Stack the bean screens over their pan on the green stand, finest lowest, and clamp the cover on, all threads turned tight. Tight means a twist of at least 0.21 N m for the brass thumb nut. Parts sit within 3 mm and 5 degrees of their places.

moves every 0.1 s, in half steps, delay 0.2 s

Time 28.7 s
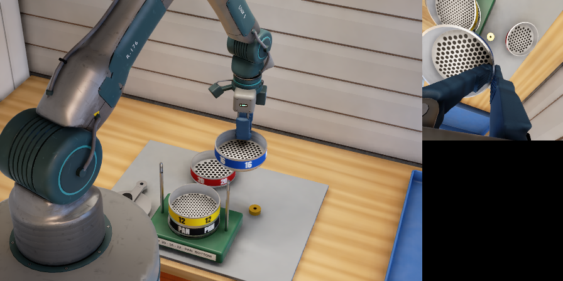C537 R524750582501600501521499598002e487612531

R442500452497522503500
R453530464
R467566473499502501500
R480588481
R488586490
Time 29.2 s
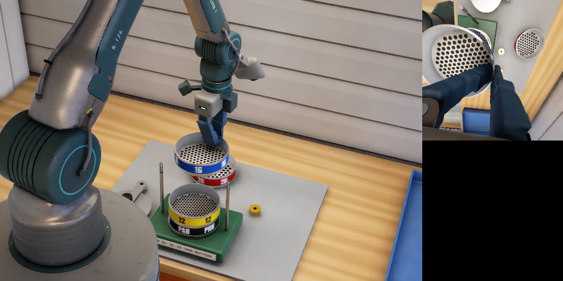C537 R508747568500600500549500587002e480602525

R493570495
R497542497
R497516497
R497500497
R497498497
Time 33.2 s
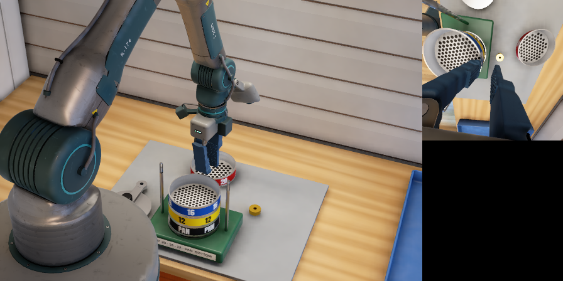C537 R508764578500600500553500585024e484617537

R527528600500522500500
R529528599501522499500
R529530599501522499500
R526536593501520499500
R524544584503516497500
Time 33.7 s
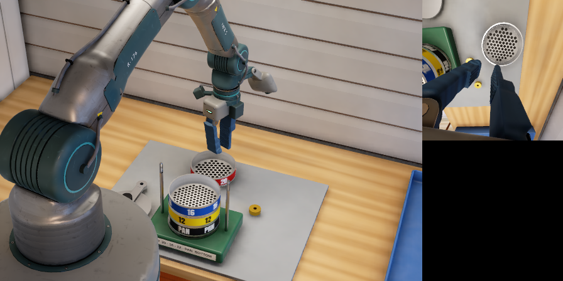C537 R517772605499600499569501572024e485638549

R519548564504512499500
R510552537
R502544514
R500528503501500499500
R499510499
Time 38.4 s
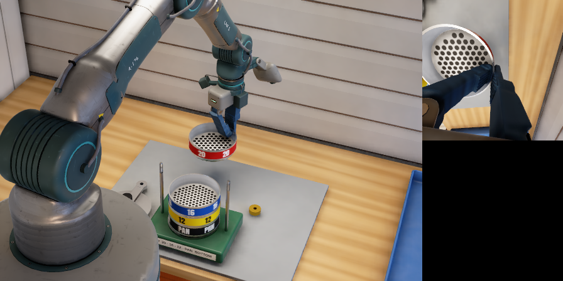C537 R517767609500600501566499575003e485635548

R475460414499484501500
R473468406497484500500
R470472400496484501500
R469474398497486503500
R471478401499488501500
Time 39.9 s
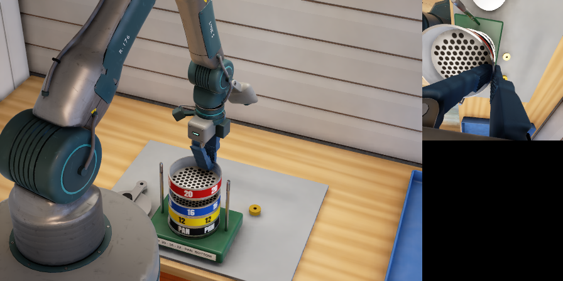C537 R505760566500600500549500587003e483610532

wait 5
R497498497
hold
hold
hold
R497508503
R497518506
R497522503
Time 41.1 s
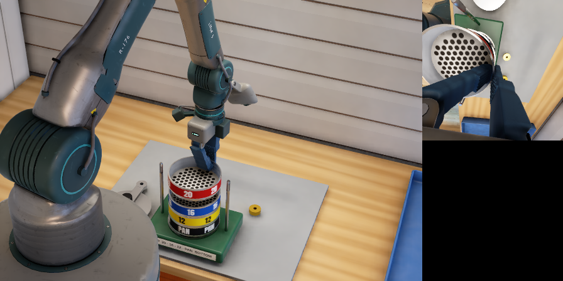C537 R505761566500600500549500587003e483610532

R497518500
R497514497
R497510497
R499504499
hold
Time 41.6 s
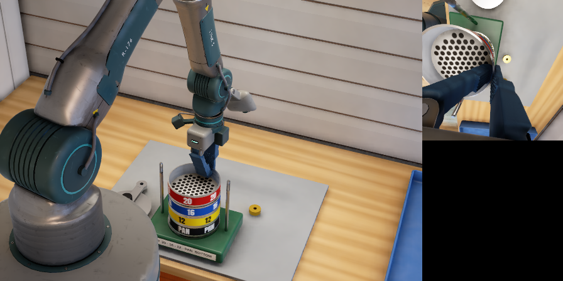C537 R505767567500600500549500587003e484615535

hold
R499502499500500500518
hold
hold
hold
hold
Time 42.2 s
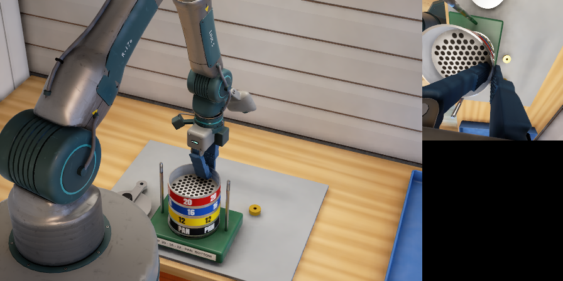C537 R505767567500600500549500587017e484615535

hold
R499496499
R500482500
R497460500500498500520
R496436498
R486430499500492500500
R470436503500484500500
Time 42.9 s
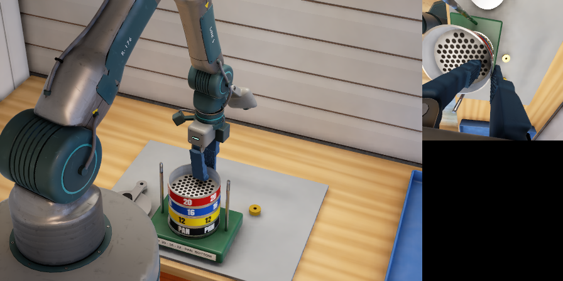C537 R505761568500600500548500588024e482609532

R452452507500472500500
R436466507500458500500
R423480508500446500500
R413492512500436500500
R409504513499432501500
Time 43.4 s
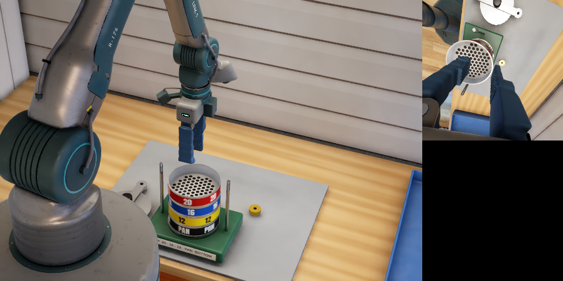C537 R495749569500600500529500596044e473601528

R409512513500432503500
R410520512501432501500
R413528509501432501500
R422540510500434503500
R435550509500438503500
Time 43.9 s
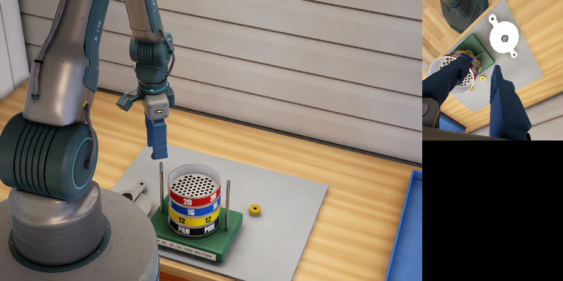C537 R469751573501600500460500592044e457601534

R446558509501440501500
R456566505501440501500
R466576501501446501500
R476586500501456501500
R486582499500470500500
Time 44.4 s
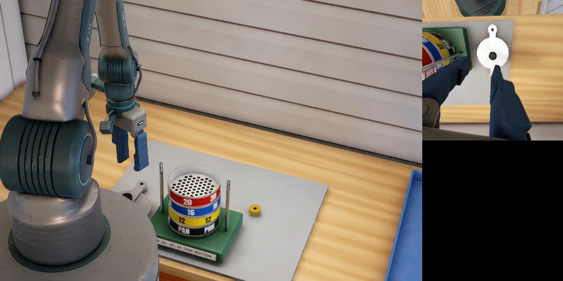C537 R455765576501600500419500558044e450611544

R493568498500486500500
R499546499501496501500
R500522497
R500506497
hold
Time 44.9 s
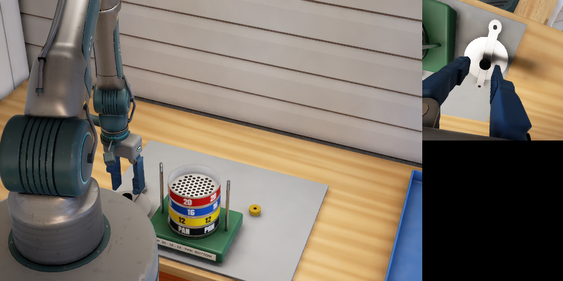C537 R451786576500600500407500537044e449629555

hold
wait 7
R501498499
hold
hold
hold
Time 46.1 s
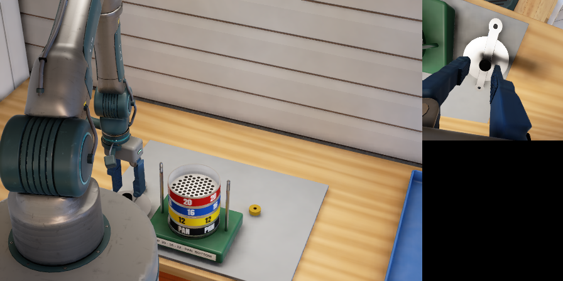C537 R451786576500600500407500537044e449629556

R501508499
R503520497500498500500
R501530499
R500532500
R500526497
R503516494
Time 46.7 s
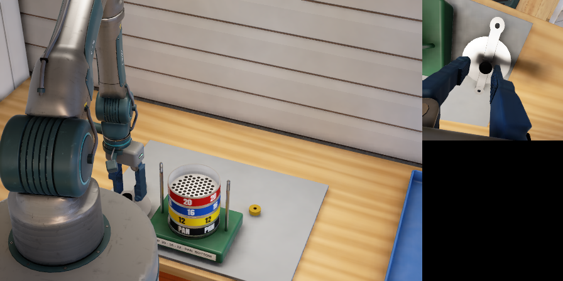C537 R452792577500600500407500536044e450635558

R503508497
R501500499
hold
R500498497500500500460
R500498497500500500460
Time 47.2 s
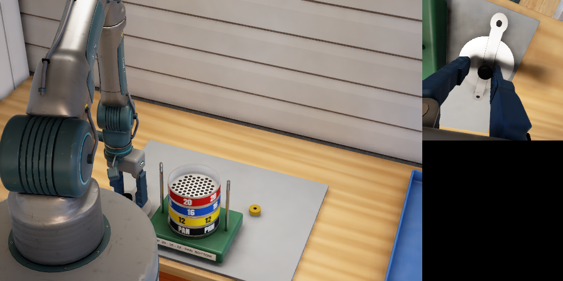C537 R452795576500600500407500536044e450637559

R500498500500500500460
R500498500500500500473
hold
hold
hold
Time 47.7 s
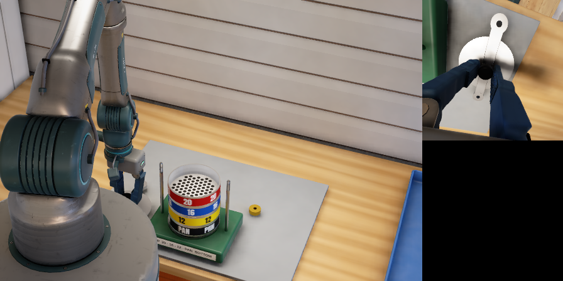C537 R452795576500600500407500536026e450637559

hold
R499484499
R499466499
R500438497500494500500
R502412496500486500500
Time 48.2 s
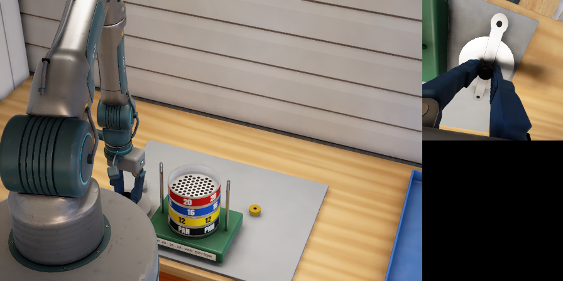C537 R452793576500600500407500536026e450636559

R504396496500470500500
R507392493500454500500
R512392492500444500500
R516394491499438499500
R523398490499438499500
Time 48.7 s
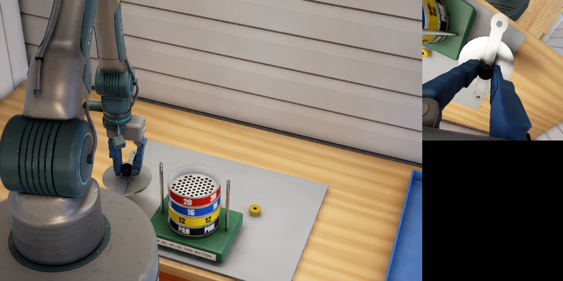C537 R453769576500600501400500510026e450616548

R529406487499442501500
R535420482499448501500
R542436480499454499500
R548454478499458499500
R555470474500458500500
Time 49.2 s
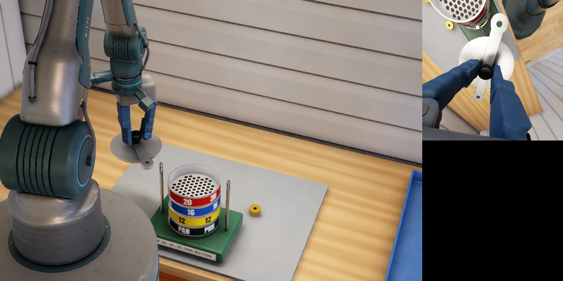C537 R461745572499600501410500457026e452597530

R569484469500454500500
R581494464501448499500
R588500460500444497500
R591504457500444497500
R585514459499456499500
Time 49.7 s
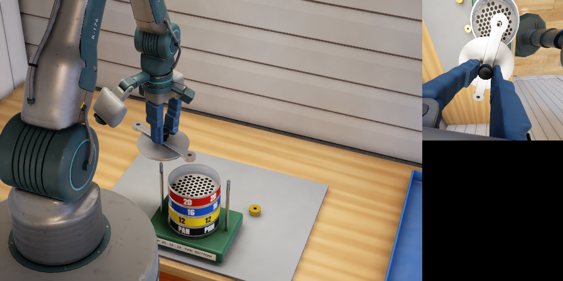C537 R479740564499600501438500422026e461592522

R574524465499472499500
R546530479500486497500
R519530491
R502520496
R499506499500500500500
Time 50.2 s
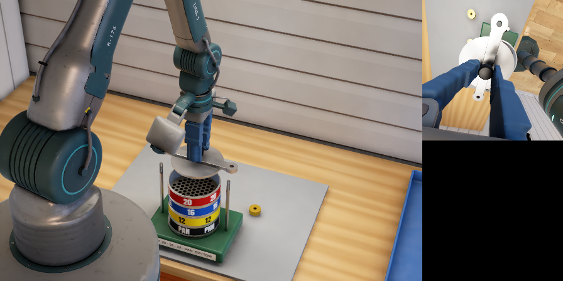C537 R498747556500600500464500407026e476597521

hold
hold
hold
hold
hold
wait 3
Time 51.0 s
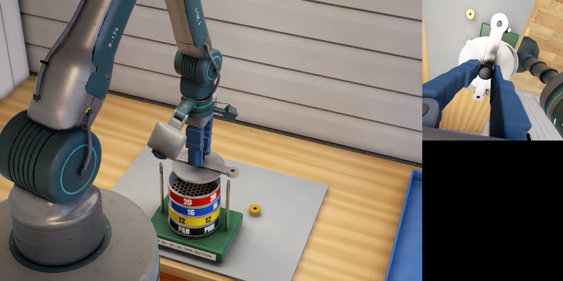C537 R498749556500600500464500407026e477598522

hold
R497496497
hold
hold
R497494497
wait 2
R493496490
R489496480501498499500
R488498475
R488498475
R492502486
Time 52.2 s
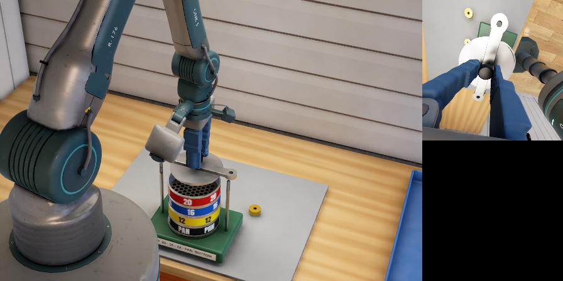C537 R497749553500600501465501406026e476597521

R497504494
R499508499
R499508499
R497512497500500500500
R497514497
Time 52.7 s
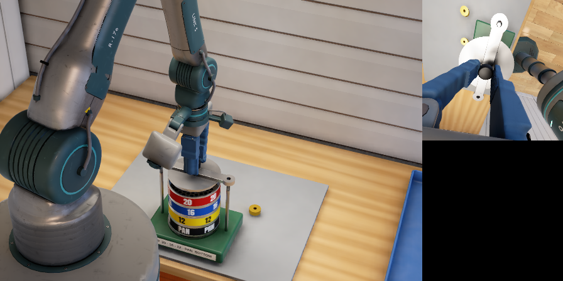C537 R496751551500600500464500407026e477597521

R499516499
R499512499
R497506497
hold
hold
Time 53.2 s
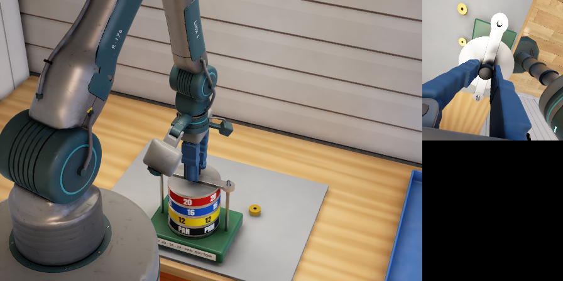C537 R496755551500600500465500407026e479601524

R497500497500500500518
hold
hold
hold
hold
hold
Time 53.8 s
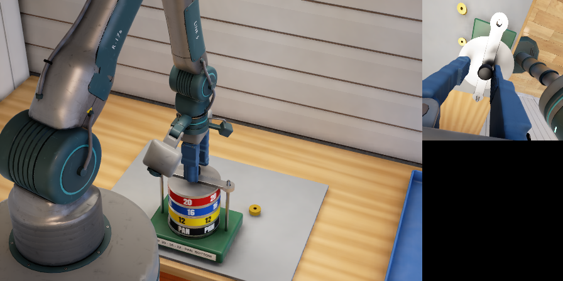C537 R496756551500600500465500407044e479601525

R497490497
R496476496
R499458496500500500494
R506442500500498500500
R521448508500496500500
R540472517500492500500
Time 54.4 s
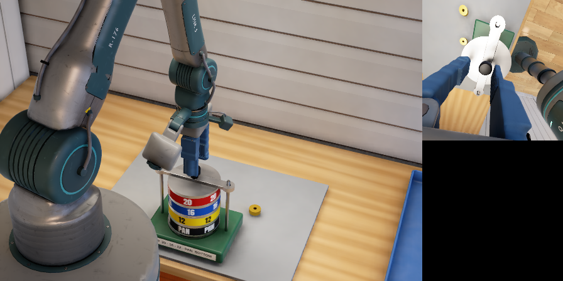C537 R496748551500600500465500406043e476596519

R560504526500486500500
R575530534500478500500
R582546536501472499500
R582552536501468499500
R577556533501468499500
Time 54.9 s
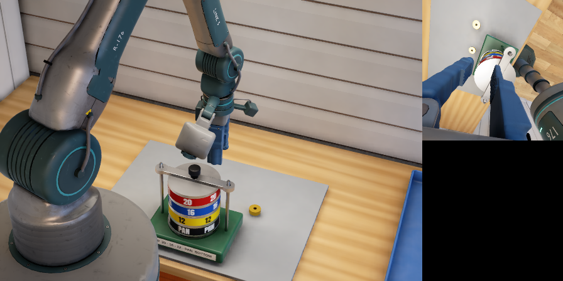C537 R511749557499600500478499402038e482599520

R568560530501472499500
R560570526501472499500
R550582522503470497500
R538592517503470497500
R525600512500474497500
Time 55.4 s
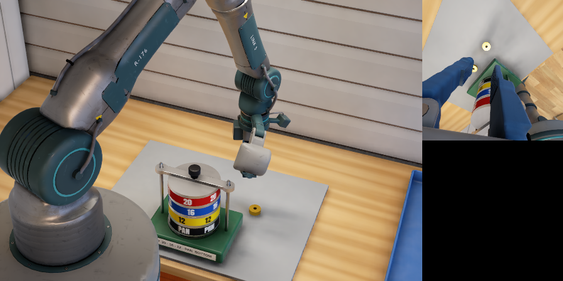C537 R532769567499600500509500400038e499623530

R514596506500482497500
R504582502
R500556497503498497500
R497528497
R499510499
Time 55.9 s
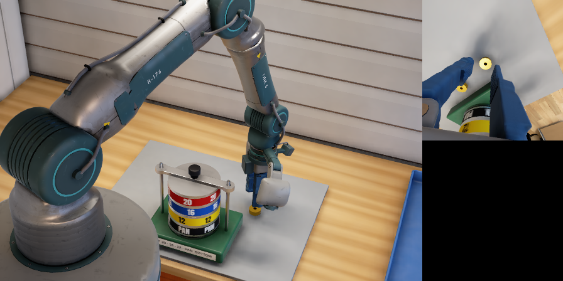C537 R536793569500600500523500403038e506643536

R499502499500500500500
R499498499
hold
hold
hold
hold
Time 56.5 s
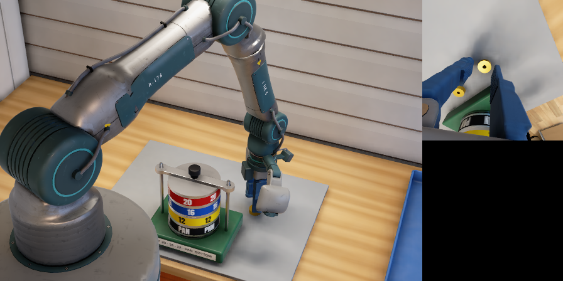C537 R536794569500600500523500403038e506645537

hold
R497506500
R497516500500498500500
R497522500
R497522500
R497518500
R499510501
